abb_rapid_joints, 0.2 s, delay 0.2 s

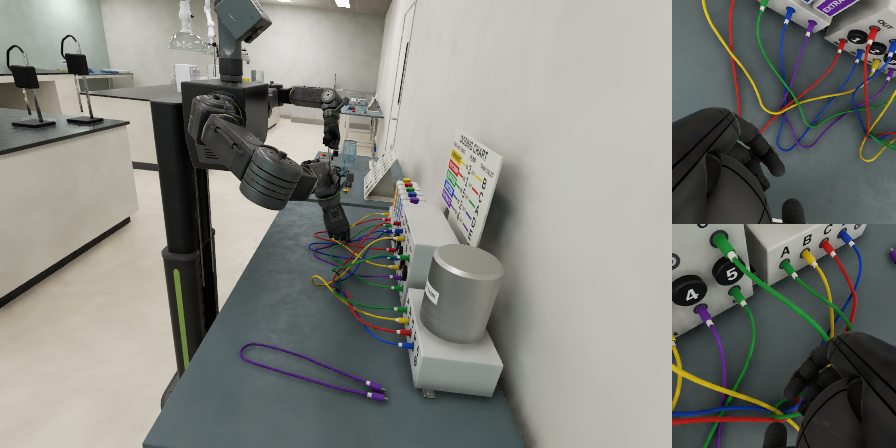R joints 76 54 -101 132 48 -75 159, 415 -126 180, 12 61 -79, 42 -75 -51, 11, tips 14 23 90, 14 56 91, 5 37 62, -8 33 56, -18 33 50. L joints 84 98 -80 129 126 -71 87, 327 246 366, -26 -91 -32, -43 -18 88, 11, tips 14 -23 91, 14 -56 92, 6 -37 62, -9 -33 55, -18 -33 50. Torso joints 872. Base. Camera 407 -1061 628, -2 91 -41, 99 6 9
T_ROB_R: MoveAbsJ [75.8,53.9,-100.6,131.9,47.9,-75.1,159.3], vmax, fine, tool0;
T_ROB_R: g_MoveTo 10.8;
T_ROB_R: Set_thumb [14.2,23.1,90.2];
T_ROB_R: Set_index [14.3,56.3,91.4];
T_ROB_R: Set_middle [5.4,36.5,62.5];
T_ROB_R: Set_ring [-8.5,33.5,55.8];
T_ROB_R: Set_little [-18.2,32.9,49.8];
T_ROB_L: MoveAbsJ [83.9,98.4,-79.8,129.3,125.5,-70.9,87.0], vmax, fine, tool0;
T_ROB_L: g_MoveTo 11.2;
T_ROB_L: Set_thumb [14.2,-22.7,90.9];
T_ROB_L: Set_index [14.4,-56.1,91.8];
T_ROB_L: Set_middle [5.7,-36.9,62.0];
T_ROB_L: Set_ring [-8.6,-33.5,55.2];
T_ROB_L: Set_little [-18.1,-32.7,49.9];
Set_torso [872.4];
Set_base [0.0,0.0,0.0];

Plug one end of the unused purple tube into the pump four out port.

T_ROB_R: MoveAbsJ [74.8,73.9,-106.6,137.8,34.7,-70.5,149.2], vmax, fine, tool0;
T_ROB_R: g_MoveTo 11.1;
T_ROB_R: Set_thumb [14.2,22.1,90.4];
T_ROB_R: Set_index [14.2,56.6,91.4];
T_ROB_R: Set_middle [5.4,36.7,62.0];
T_ROB_R: Set_ring [-8.5,33.5,56.0];
T_ROB_R: Set_little [-18.0,32.8,49.5];
T_ROB_L: MoveAbsJ [83.9,98.3,-79.6,129.3,125.5,-71.1,87.1], vmax, fine, tool0;
T_ROB_L: g_MoveTo 11.7;
T_ROB_L: Set_thumb [14.1,-22.7,90.9];
T_ROB_L: Set_index [13.9,-56.6,92.0];
T_ROB_L: Set_middle [5.7,-36.2,61.7];
T_ROB_L: Set_ring [-8.9,-33.8,55.1];
T_ROB_L: Set_little [-17.9,-32.7,50.0];
Set_torso [871.5];
Set_base [0.1,0.0,0.0];
